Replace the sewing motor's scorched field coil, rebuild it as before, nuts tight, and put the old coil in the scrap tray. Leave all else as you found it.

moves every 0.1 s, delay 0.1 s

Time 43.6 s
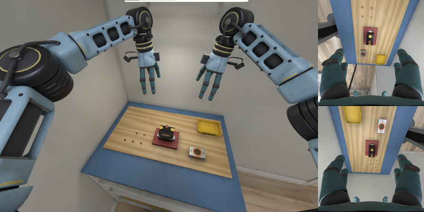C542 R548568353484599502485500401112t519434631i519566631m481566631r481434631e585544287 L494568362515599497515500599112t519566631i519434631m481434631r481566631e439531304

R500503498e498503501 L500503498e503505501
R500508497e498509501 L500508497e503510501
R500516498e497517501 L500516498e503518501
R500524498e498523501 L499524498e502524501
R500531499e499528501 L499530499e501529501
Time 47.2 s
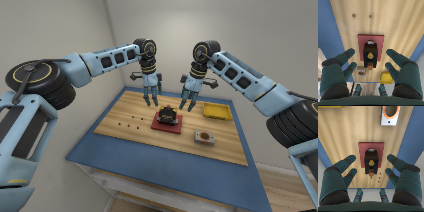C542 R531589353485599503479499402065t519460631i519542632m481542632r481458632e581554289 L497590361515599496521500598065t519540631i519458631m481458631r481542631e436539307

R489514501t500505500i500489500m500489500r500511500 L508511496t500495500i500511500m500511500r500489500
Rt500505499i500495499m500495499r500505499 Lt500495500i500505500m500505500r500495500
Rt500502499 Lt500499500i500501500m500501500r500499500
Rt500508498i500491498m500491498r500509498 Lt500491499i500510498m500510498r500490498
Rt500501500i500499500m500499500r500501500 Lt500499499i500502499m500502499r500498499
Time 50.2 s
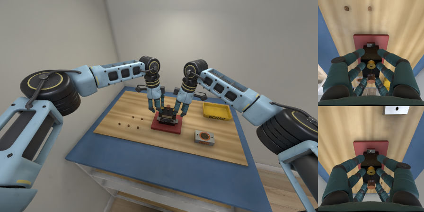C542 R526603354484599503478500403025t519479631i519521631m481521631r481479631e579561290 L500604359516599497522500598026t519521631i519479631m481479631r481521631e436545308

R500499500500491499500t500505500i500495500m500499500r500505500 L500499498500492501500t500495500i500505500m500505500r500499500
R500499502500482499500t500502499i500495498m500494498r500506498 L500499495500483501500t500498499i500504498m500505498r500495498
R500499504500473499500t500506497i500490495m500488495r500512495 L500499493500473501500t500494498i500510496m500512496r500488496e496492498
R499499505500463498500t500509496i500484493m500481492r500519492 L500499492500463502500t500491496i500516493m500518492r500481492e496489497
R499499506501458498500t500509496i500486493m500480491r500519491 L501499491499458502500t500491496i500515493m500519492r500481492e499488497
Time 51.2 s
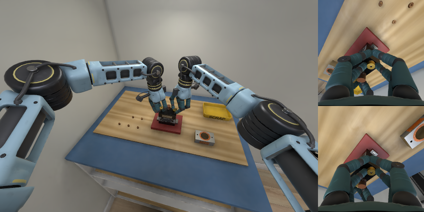C542 R526603357491599493554499416000t519490628i519505626m481517631r481484631e564556292 L501603356510599506447500585000t519510628i519495627m481484631r481516631e435538306

Rt500502499i500498499m500489496r500511496 Lt500498499i500502499m500510496r500489496
Rt500508497i500488495m500481492r500518493 L500499498t500492497i500511495m500517493r500481493
Rt500509497i500487494m500480492r500519492 L500499499500499500500i500513494m500519492r500480492
R501499498t500506498 Lr500481492
Rt500501500i500498499m500485494r500514494 Lt500499500i500502499m500514494r500486494
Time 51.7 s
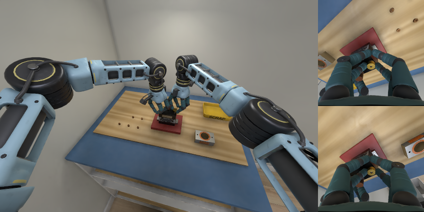C542 R525603358493599492570499429000t519492628i519504626m481517631r481485630e559555292 L502603355507599507430500571000t519508628i519495626m481484630r481516631e436537306

Rt500494502i500508503m500495498r500504499 L500499498t500506502i500492503m500504498r500496498
Rt500493502i500509503m500496499r500503499 Li500491504m500503499r500497499
Rr500503499 Li500492503
R501499497500502500500t500497501i500505502r500503499 L500499499500502500500t500503501i500495502
R502499496500505500500t500497501i500505501m500498499r500501499 L499499499501506500500t500503501i500495501m500501500r500498500
R503499495500517501500t500496501i500506502m500500499r500498500 L498499501501517499500t500504501i500494501m500499500r500501500
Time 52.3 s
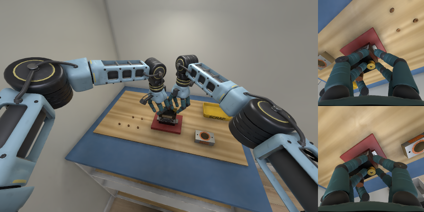C542 R525603358493599492570499429011t519485630i519512629m481518631r481484631e560555292 L502603355508599507430500572010t519514630i519488629m481483631r481517631e436537306

R504499493500534502500i500506501m500501500r500497500 L496499504501534498500t500504501i500494501m500498500
R505499490499549502500i500504501m500501500 L495499507501549498500m500498500r500501500
R505500488499558503500 L496500508501558497500
R505500491499557503500 L496500505501557497500
R505500499499553503500 L496500498501552497500
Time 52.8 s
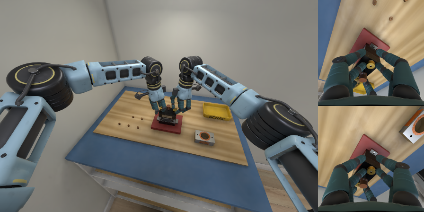C542 R526603356488599496530500404021t519481631i519518631m481519631r481481631e570557292 L500603357512599503471501596021t519519631i519482631m481481631r481519631e434541307

R506499503499540503500 L494500494501540498500
R508500502500524502500 L491500494500524499500
R510500500500511501500m500493499 L490500496500511500500
R510500498m500490498 L491500498r500490498
R507500492m500488498 L495500506500501500500r500488497
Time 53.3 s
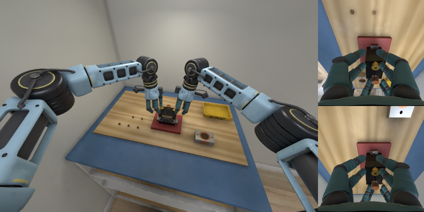C542 R529603356485599503478500402021t519481631i519519631m481527632r481481631e578559290 L498603357515599496522500597021t519519631i519481631m481481631r481527633e432544307

R501499480m500488497 L500499517r500487497
R495499476m500489497 L506499521r500489497
R492499481m500496499 L509499516r500496499
R490500490m500502500 L511500507r500502500
R488500497m500504501r500501500 L511500500r500504501
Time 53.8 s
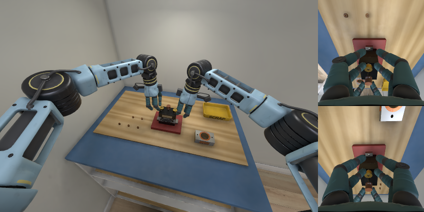C542 R529603350485599504477500403021t519481631i519519631m481514630r481480631e584560288 L498603363515599496523501597021t519519631i519481631m481480631r481515630e437546308

R486500500m500504501 L514500497m500504499
R484500501r500508499 L515500497m500508499
R486500501r500512498 L514500497m500512498
R488500500r500514497 L511499497m500514498
R493500506r500516497 L506499491m500516497
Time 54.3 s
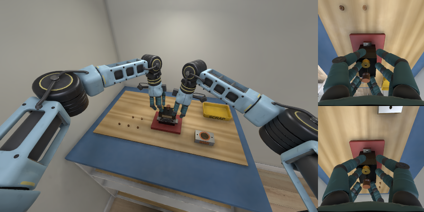C542 R524603351485599503476500403021t519481631i519519631m481518631r481471633e580560289 L502603362515599495524501597021t519519631i519481631m481472632r481518631e442546309

R499500517r500517496 L499498480m500515496
R504499521r500515496 L494499476m500513496
R508499516r500510497 L490499480
R510499507r500498500 L489500490m500497501
R513499501r500493502 L488499497m500493502e491497498
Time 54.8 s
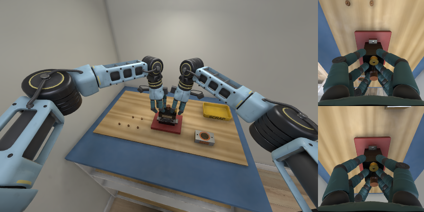C542 R524603356485599502477499403021t519481631i519519631m481521631r481489629e574559291 L503603357515599497523500597021t519519631i519481631m481488629r481520631e437545308

R515500498m500495499 L486500501r500494499
R515500497m500491498 L485500501r500490498
R514500497m500487498r500497501 L485500500r500487498
R512499497m500485497 L488500500r500485497
R507499491m500484496 L493500506r500484496
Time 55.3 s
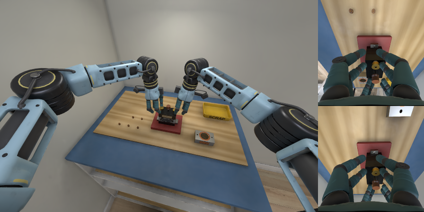C542 R529603356485599503477499403021t519481631i519519631m481528633r481482631e578559290 L498603357516599496523500597021t519519631i519481631m481482631r481528633e432544307

R501499480m500485496 L500500517r500484496
R495499476m500487496 L505500521r500487496
R492500481m500493498 L509499516r500495499
R490500490m500503501 L511499506r500504501
R488500497m500507502 L512499500r500507502
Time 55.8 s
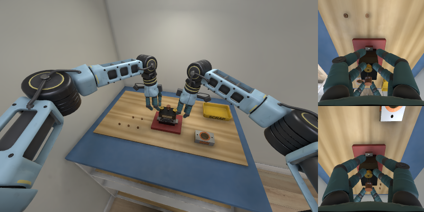C542 R529603350485599504477500403021t519481631i519519631m481511629r481480631e584560288 L497603363515599496523501597021t519519631i519481631m481481631r481511629e437545308

R486499500m500508502r500503499 L514499497r500507502
R484500501r500507498 L516500496m500507499
R486500501r500512498 L514500497m500511498
R488500500r500514497 L511499497m500514497
R493499506r500516496 L506499491m500516497
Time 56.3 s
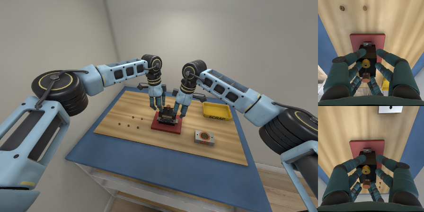C542 R524603351485599503476499403021t519481631i519519631m481519631r481472633e580560289 L502603362515599496524501597021t519519631i519481631m481472633r481518631e442546308

R499499516r500516496 L500499480m500516496
R504499521r500515496 L494499476m500514496
R508499516 L491499480
R510499507r500498501 L489499490m500497501
R513499501m500498500r500493502 L488499497m500493502
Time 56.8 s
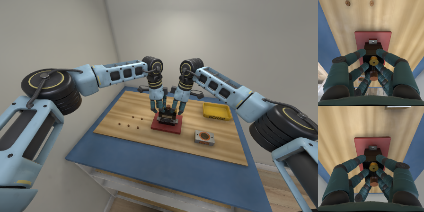C542 R524603356485599502477499403021t519481631i519519631m481521631r481488629e574559291 L503603357515599497523500597021t519519631i519481631m481488629r481521632e437544308

R515500498m500495499 L486500500
R515500497m500491498 L485500501r500490497
R514500495m500487498r500497501 L486500502r500487497
R511499492m500485497 L489500505r500484496
R508499492m500484496 L493499505r500484496
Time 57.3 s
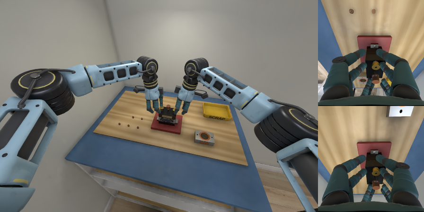C542 R529603356485599503477499403021t519481631i519519631m481528633r481482631e578559290 L498603357515599496523500597021t519519631i519481631m481482631r481528632e432544307

Rm500486496 Lr500486496
R502500496m500490497 Lr500490497
hold
Rm500496499 Lr500496499
Rm500498500 Lr500497500
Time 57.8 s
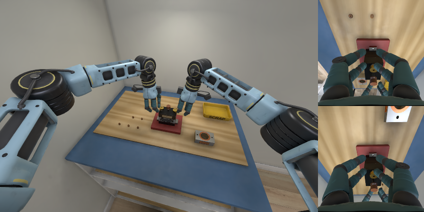C542 R531603354485599503477499403021t519481631i519519631m481513629r481481631e581560289 L496603359515599496523500597021t519519631i519481631m481482631r481514629e432544307

R500499497m500499500 L500500500r500499500
R498499490m500501500 L503500507r500499500
R495499482m500502500 L505500515r500500501
R493500483m500504501 L508500514r500502501
R492500489m500505501 L509499509r500505501
R490500496 L511500502
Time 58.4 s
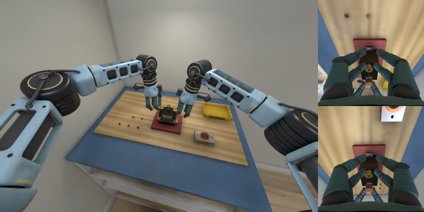C542 R529603351485599503477500403021t519481631i519519631m481515630r481481631e584560288 L497603362515599496523501597021t519519631i519481631m481481631r481514630e437545308

R487499499m500503501 L513499498m500502500
R485500501r500505499 L515500497m500506499
R484500501r500509498 L515500497m500510498r500501500
R486500501r500513497 L512500497m500513497
R489500502r500515497 L508499495m500515497
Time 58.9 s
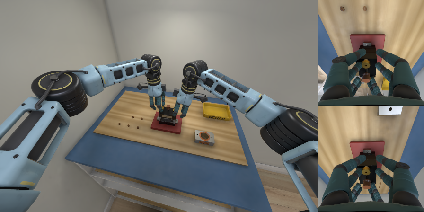C542 R525603351485599503476500403021t519481631i519519631m481519631r481471633e581560289 L502603363515599496524501597021t519519631i519481631m481471633r481518631e441546309

R496499511r500516496 L502499486m500516497
R502499520r500516496 L496499476m500514497
R507499519r500513496 L492499477m500511497
R509499512r500503499 L489499485m500502499
R511499503r500495502 L488499494m500495501
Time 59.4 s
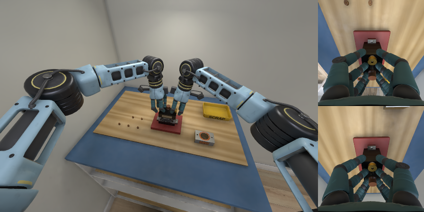C542 R524603356485599503477499403021t519481631i519519631m481519631r481487629e574559291 L503603357515599497523500597021t519519631i519481631m481487630r481519631e437545308

R514499499r500493502 L487500499m500493502
R515500497m500493498r500494502 L485500501r500492498
R515500497m500489497r500496501 L485500501r500488498
R513500497m500486497 L486500500r500485497
R510499496m500485496 L490500502m500499500r500484497
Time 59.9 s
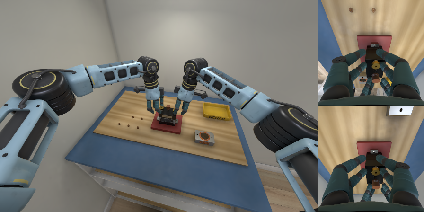C542 R528603356485599503477499403021t519481631i519519631m481528633r481482631e577559290 L498603357515599496523500597021t519519631i519481631m481482631r481529633e433544307

R504499486m500484496 L497500511r500483496
R498499476m500486496 L503499520r500485496
R494499477m500489497 L508499519r500489497
R491500485m500499500 L510499512r500501500
R489499494m500506502 L511500503r500506502
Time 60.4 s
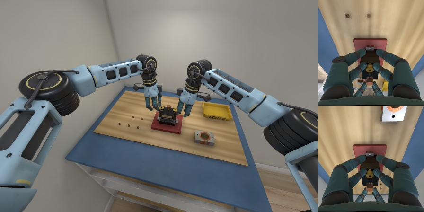C542 R529603351485599504477500403021t519481631i519519631m481512629r481481631e584560288 L497603362515599496523501597021t519519631i519481631m481481631r481511629e436546308

R486500499 L512499499r500508502
R485500501m500506502r500505499 L514500497m500506499
R484500501r500510498 L514500497m500510498
R487500500r500513497 L512500497m500513497
R489499501r500515497 L509499495m500515497
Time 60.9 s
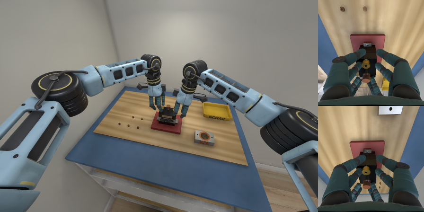C542 R525603351485599503476500403021t519481631i519519631m481518631r481471633e581560289 L502603363515599496524501597021t519519631i519481631m481471633r481518631e441546309

R496499511r500516496 L503499485m500516496e494494499
R502499520r500516496 L497498476m500515496
R507499520r500513496 L492499477m500512497
R509499512r500503500 L489499485m500502500
R511499503r500495502 L488500494m500495502
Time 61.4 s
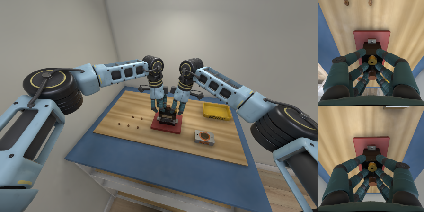C542 R523603356485599503477499403021t519481631i519519631m481519631r481487629e574559291 L503603357515599497523500597021t519519631i519481631m481488629r481518631e437544308

R514500499r500493502 L487500499m500492502
R516500497m500493498 L485500501r500492498
R515500497m500489497 L485500501m500496501r500489498
R513499497m500486497r500498501 L486500501r500486497
R510499496m500485496 L490500502r500484497
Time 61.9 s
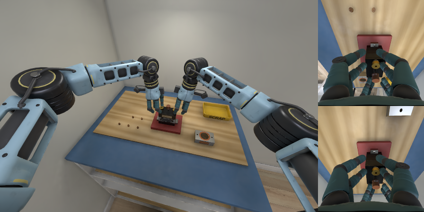C542 R528603356485599503477499403021t519481631i519519631m481528633r481482631e577559290 L499603357516599497523500597021t519519631i519481631m481482631r481529633e433543307

R504499486m500485496 L496500511r500484496
R498499476m500486496 L502500520r500485496
R493500477m500489497 L508499519r500489497
R491500485m500499500 L510499512r500501500
R489500494m500505502 L511499503r500506502
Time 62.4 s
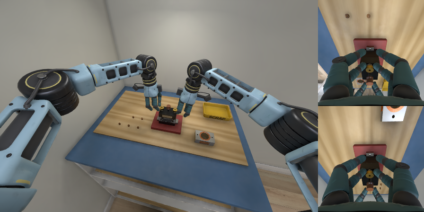C542 R529603351485599504477500403021t519481631i519519631m481512629r481481631e584560288 L497603362515599496523501597021t519519631i519481631m481481631r481512629e437545308

R487499499m500507502r500502499 L512499498r500508502
R485499500m500506502 L515500496m500506498
R484500501r500509498 L515500497m500510498
R486500500r500513497 L512500497m500513497
R489500502r500515496 L509499495m500515497
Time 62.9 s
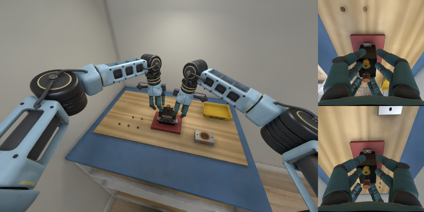C542 R525603351485599503476500403021t519481631i519519631m481518631r481471633e581560289 L502603363515599496524501597021t519519631i519481631m481472633r481518631e441545308

R496499511r500516496 L503499486m500516496
R502499520r500516496 L497499477m500515496
R507499519 L492499477m500511497
R509499512r500502500 L489499485m500502499
R511499503r500495502 L488499494m500495501
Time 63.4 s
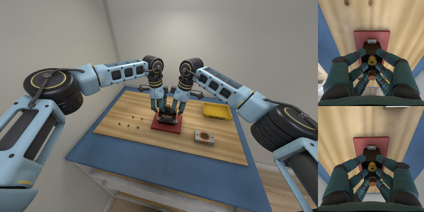C542 R524603356485599502477499403021t519481631i519519631m481519631r481487629e574558291 L503603357515599497523500597021t519519631i519481631m481488629r481519631e437544308

R514499499r500493502 L487500499m500493502
R516500497m500493498 L485500501m500494502r500492498
R515500496m500489498 L485500501r500488498
R513500494m500486497 L487500503m500498501r500485497
R509499492m500485496 L491500505r500484497
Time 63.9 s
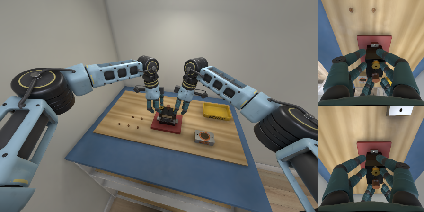C542 R528603356485599503477499403021t519481631i519519631m481528633r481482631e577559290 L498602357516599497523500597021t519519631i519481631m481482631r481529633e433544307

R506499492m500485496 L495500505r500484496
Rm500488496 L498500502r500487496
hold
Lr500495499
Rm500499500 Lr500497499
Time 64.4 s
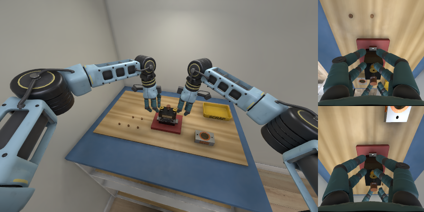C542 R531603354485599503477499403021t519481631i519519631m481513629r481482631e581559289 L496603359515599496523500597021t519519631i519481631m481481631r481514629e432544307

Lr500498500
R499499494m500501501 L501499503r500499500
R496500485m500502501 L504499512r500500501
R494500482m500503501 L506500515r500501500
R492500486m500505501 L509500512r500504501
R491499493 L510500505r500505501
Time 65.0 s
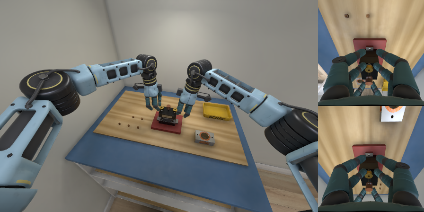C542 R529603351485599503477500403021t519481631i519519631m481515630r481481631e584560288 L497603362515599496523501597021t519519631i519481631m481481631r481514630e436545308

R488499498 L512499500
R485499500m500502501 L514499497
R484500501r500506499 L515500496m500508498
R485500500r500511498 L513500497m500512497
R487500500r500514498 L511500497m500515497
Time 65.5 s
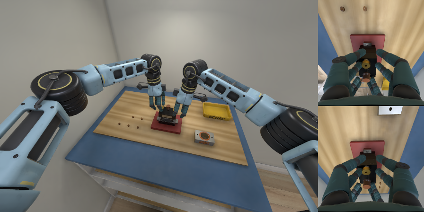C542 R525603351485599503476500403021t519481631i519519631m481519631r481471632e581560289 L502603363515599496524501597021t519519631i519481631m481471633r481518631e441546308

R493499506r500515497 L506499491m500516496
R499499517r500516497 L500499480m500516496
R505499521r500514496 L494498476m500513496
R508499516 L490499480
R510499507r500498500 L488499490m500497501
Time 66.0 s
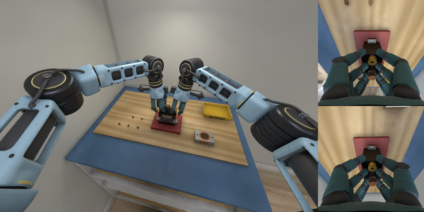C542 R524603356485599503477499403021t519481631i519519631m481520631r481487630e575559291 L503603357515599496523500597021t519519631i519481631m481488629r481519631e438544308

R513500500r500494501 L488500497m500493502
R515500498m500495498r500493502 L486500501
R515500497m500491498 L485500501m500495502r500490498
R514499497m500488497 L485500501r500487497
R512499497m500485496 L488500500r500485496
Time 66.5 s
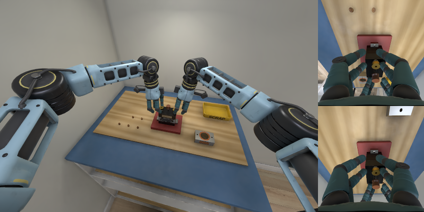C542 R528603356484599503477499403021t519481631i519519631m481528633r481482631e577559290 L498603357515599496523500597021t519519631i519481631m481482631r481529633e433544307

R507499491m500484496 L493500506r500483496
R501499480m500485496 L500499517r500484496
R495499476m500487496e514509495 L506499521r500487496
R492500481m500493498 L509499516r500495498
R490500490m500503501 L511500507r500504501
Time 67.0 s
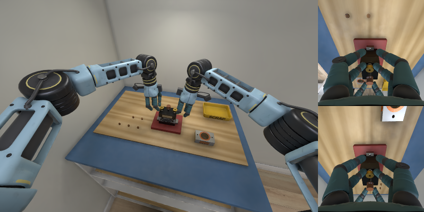C542 R529602351485599504477500403021t519481631i519519631m481512629r481481631e583560289 L497603362515599496523501597021t519519631i519481631m481481631r481512629e435545308

R488500497m500507502 L511500500r500507502
R486500499m500507502 L513500497r500507502
R484500500m500505502r500507499 L515500496m500509498
R486500500r500511498 L513500497m500512497
R488500500r500514497 L511499497m500514497r500501501
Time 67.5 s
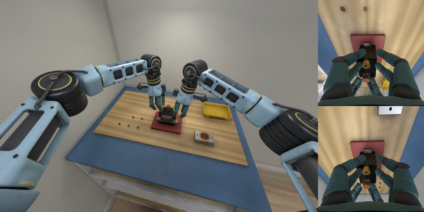C542 R525603351485599503476500403021t519481631i519519631m481518631r481471633e581561289 L502603362515599496524501597021t519519631i519481631m481472633r481518630e441546308

R493500506r500516496 L506499491m500516496
R499499517r500516496 L500499480m500516496
R504499521r500515496 L494499476m500513496e478493497
R508499516 L490499481m500508497e481493497
R510499507r500498501 L488499490m500497501
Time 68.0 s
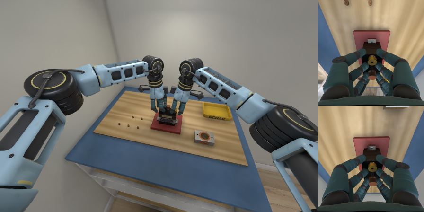C542 R523603356485599503477499403021t519481631i519519631m481520631r481487629e575560291 L503603357515599497523500597021t519519631i519481631m481488629r481519631e438545308

R513499500r500493502 L488499497m500493502
R515500498 L486500500
R516500497m500491497 L485500501r500490497
R514500497m500487497 L486500501m500497501r500487497
R512499497m500485496 L488500500r500485496
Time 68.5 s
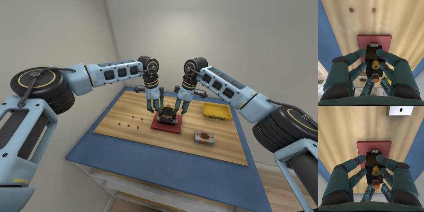C542 R528603356485599503477499403021t519481631i519519631m481529633r481482631e576559290 L498603357515599497523500597021t519519631i519481631m481482630r481529633e433543307

R507499491m500484496 L493500505r500484496
R501499480m500484496 L500499516r500484495
R495499476m500487496 L505499521
R492499481m500493498 L510499516r500495498
R491499490m500504501 L511500507r500504502
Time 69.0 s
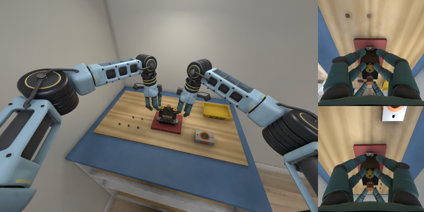C542 R529602351485599504477500403021t519481631i519519631m481512629r481482631e583561289 L497603362515599496523501597021t519519631i519481631m481481631r481512628e435544308

R488500496m500507502 L512500500r500507503
R486500499m500507503 L513500497m500504499r500507503
R484500500r500506499 L515500497m500508498
R485500501r500511498 L513499497m500512498
R487500500m500501500r500514498 L511499498m500514497
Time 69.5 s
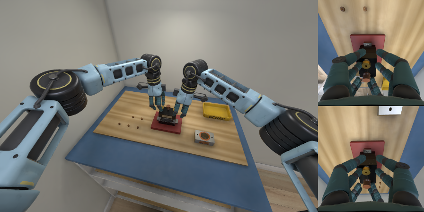C542 R525602351485599503476500403021t519481631i519519631m481518631r481471633e581561289 L502603363515599496524501597021t519519631i519481631m481472632r481518631e441545308

R493500506r500516497 L506499491m500516497
R499499517r500516497 L500499480m500515496
R505499521r500514496 L494499476m500514496
R508499516r500510497 L490499480
R510499507r500498500 L489499490m500497501
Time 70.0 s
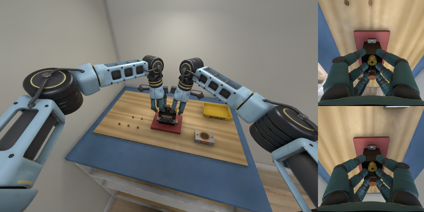C542 R523602356485599502477499403021t519481631i519519631m481519631r481487630e575559291 L503603357515599497523500597021t519519631i519481631m481488629r481519631e438544308

R513499500r500494502 L488500497m500493502
R515500498r500492502 L486500500r500494498
R516500497m500491498 L485501501r500490497
R514500495m500488497 L486500502m500497501r500487497
R512500492m500485497 L489500505r500485496
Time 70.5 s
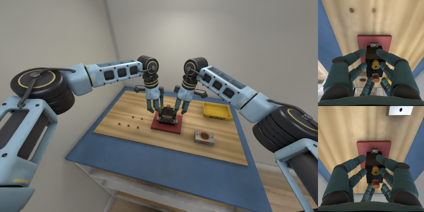C542 R528602356485599503477499403021t519481631i519519631m481528633r481482631e577559290 L498602357516599497523500597021t519519631i519481631m481482630r481528633e433543307

R508500492m500484496 L494500505r500485496
R505499494m500486497 Lr500488497
Rm500490497 Lr500492498
R501499498 Lr500495499
R500499498m500497499 Lr500498500
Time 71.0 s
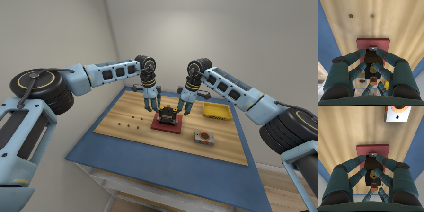C542 R531602354485599503477499403021t519481631i519519631m481514630r481481631e581560289 L496603359515599496523500597021t519519631i519481631m481481631r481513629e432544307

Lr500500501
Rm500500501 Lr500502501
Rm500501501 Lr500503501
Rm500502501 Lr500504501
Rm500503501 Lr500504501
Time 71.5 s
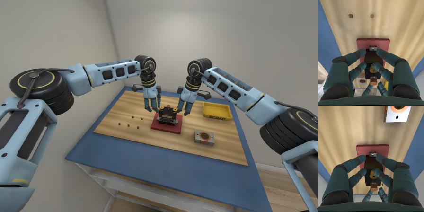C542 R531602354485599503477499403021t519481631i519519631m481514630r481481631e581560289 L496603359515599496523500597021t519519631i519481631m481481631r481515630e432544307

Rm500504501 Lr500504501
Rm500504501
Rm500504500 Lr500502500
Rm500502500 Lr500501500
hold
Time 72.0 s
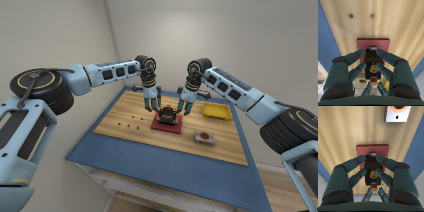C542 R531602354485599503477499403021t519481631i519519631m481518631r481481631e581560289 L496603359515599496523500597021t519519631i519481631m481481631r481519631e432544307

R499499493 L501499505
R496499484 L503499513
R494499482 L507499516
R492500486 L509499511
R490500493 L511499504
